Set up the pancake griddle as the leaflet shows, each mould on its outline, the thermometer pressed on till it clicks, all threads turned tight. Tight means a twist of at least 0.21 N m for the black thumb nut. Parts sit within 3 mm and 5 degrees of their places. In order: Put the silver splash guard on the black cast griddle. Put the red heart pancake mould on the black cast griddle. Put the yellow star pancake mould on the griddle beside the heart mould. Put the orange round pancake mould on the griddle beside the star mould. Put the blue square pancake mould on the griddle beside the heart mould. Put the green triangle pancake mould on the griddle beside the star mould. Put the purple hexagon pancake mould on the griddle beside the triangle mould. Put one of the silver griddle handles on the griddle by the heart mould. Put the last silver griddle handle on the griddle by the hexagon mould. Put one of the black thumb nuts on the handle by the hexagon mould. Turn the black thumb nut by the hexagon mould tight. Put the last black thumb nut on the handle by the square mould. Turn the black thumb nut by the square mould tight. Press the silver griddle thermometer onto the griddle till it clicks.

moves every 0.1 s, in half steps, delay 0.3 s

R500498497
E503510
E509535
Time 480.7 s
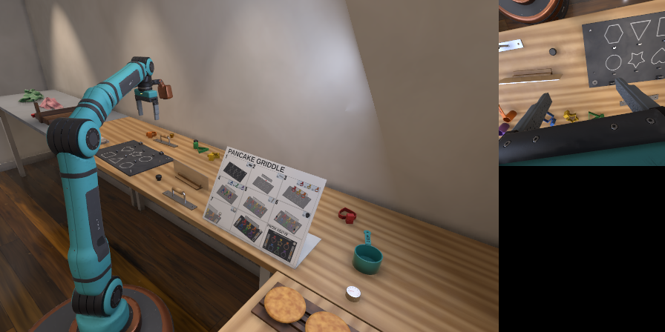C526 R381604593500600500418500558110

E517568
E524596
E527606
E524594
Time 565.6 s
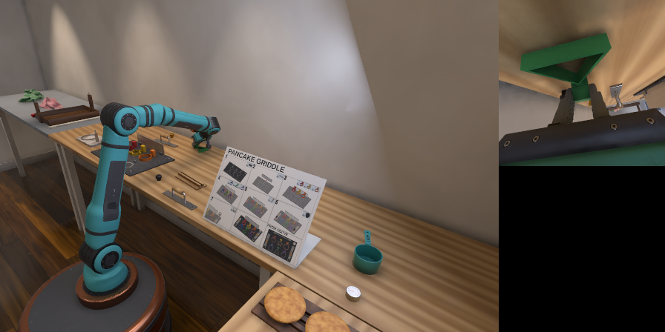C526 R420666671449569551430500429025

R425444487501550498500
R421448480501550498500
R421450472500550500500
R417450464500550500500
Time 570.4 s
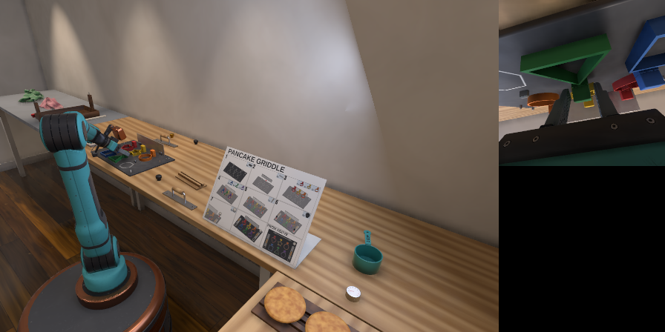C526 R331667627547569555425500566040

R561428455498514501500
R596444455499520501500
R620458456499524501500
R630466456499526501500
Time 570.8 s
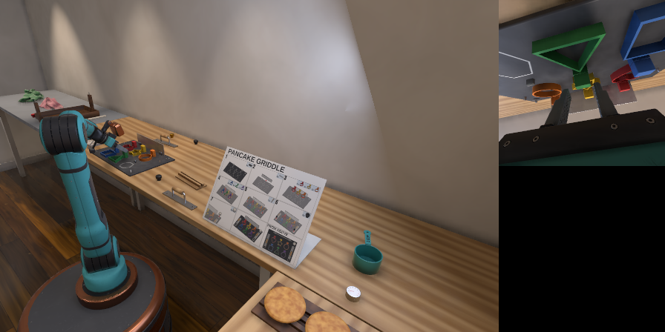C526 R332657623548569554426500567040

R633468455499526501500
R633468454499526502500
R633470456499526502500
R634472456497526500500
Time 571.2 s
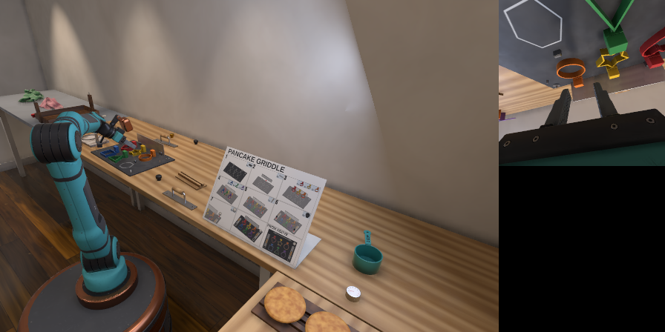C526 R352650616554571546436499576040

R634474455497526500500
R634476455497528501500
R633478456500528500500
R633480456500528500500
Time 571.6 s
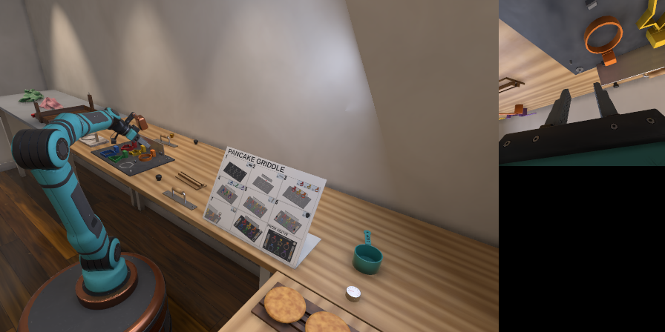C526 R374645609559572537447499585040

R634482454500526500500
R634484455497526501500
R634486455497526501500
R635490455497528501500
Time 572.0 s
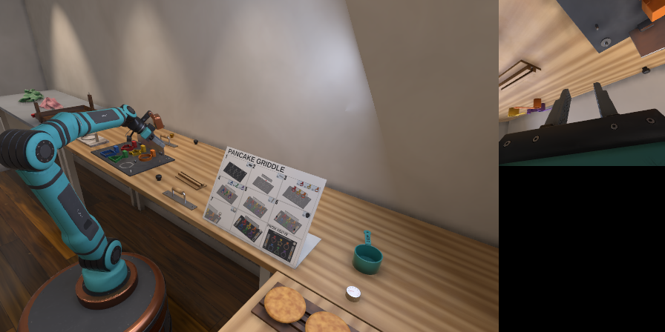C526 R397642601563573527461499592040

R634492455500528500500
R635492454500528500500
R634494455500528500500
R635494455498528500500
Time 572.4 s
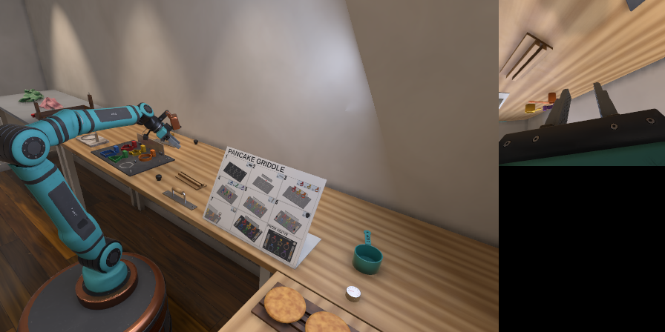C526 R420640594564575517475499597040

R611496462498522500500
R569498475
R529498488
hold
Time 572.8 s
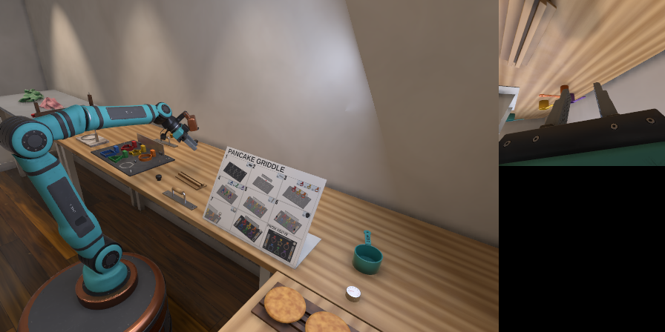C526 R442639587565575506491499600040

hold
hold
hold
hold
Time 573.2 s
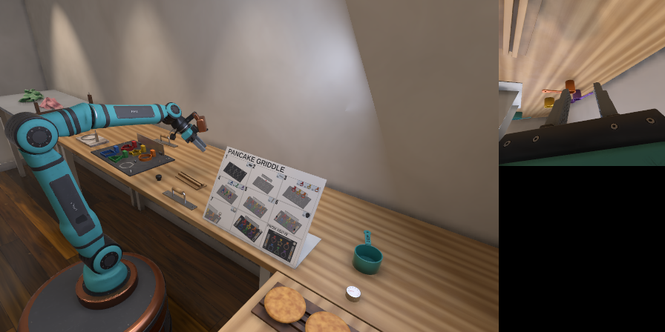C526 R448639585566575504495500600040

hold
R498500500
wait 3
R543498484500510502500
R588498471500518502500
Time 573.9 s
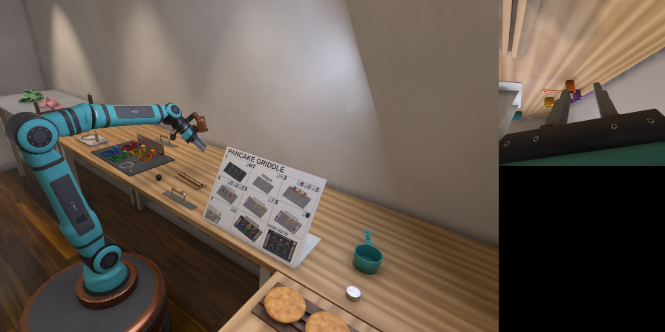C526 R448640585566575504495500600040

R624500459500524504500
R630500455500526502500
R631500455500526502500
R631502454500528502500
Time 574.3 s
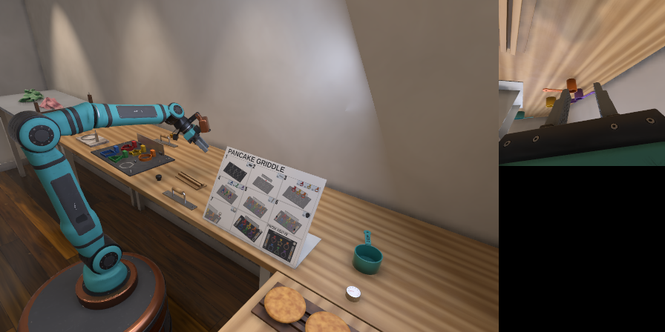C526 R457640582565576500501500600040

R632502455500526502500
R631504455500526500500
R630504456500526500500
R631506455500528500500
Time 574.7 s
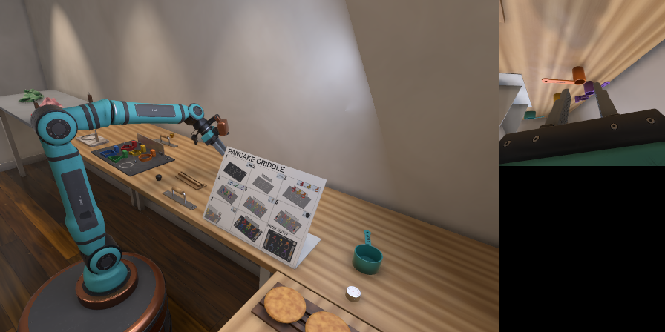C526 R479640575563577490516500599040

R631508456500528502500
R630508454501526502500
R628510455501526502500
R629510456500526500500
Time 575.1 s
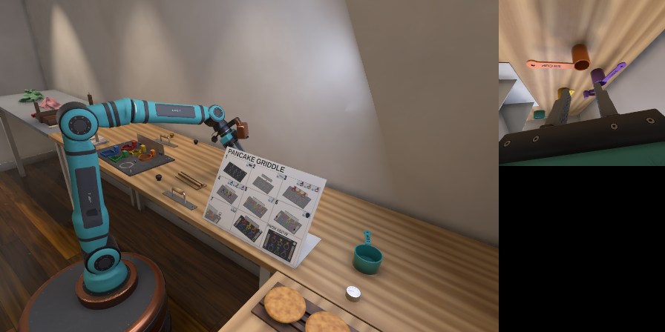C526 R502642568559578481531500595040

R628514458500526500500
R629516458500526500500
R627516458501526502500
R627516459501526502500
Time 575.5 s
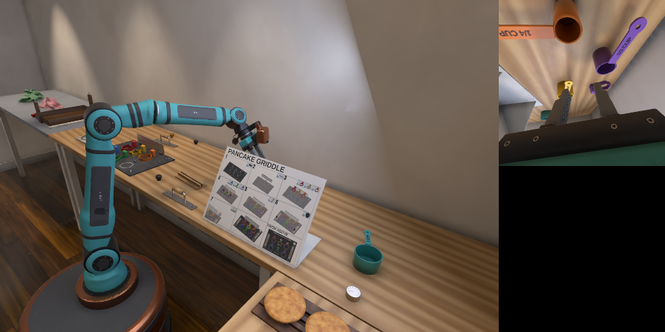C526 R524644561554579473545500589040

R625516459501526502500
R624518458500526500500
R616518461500524500500
R602522464500520500500
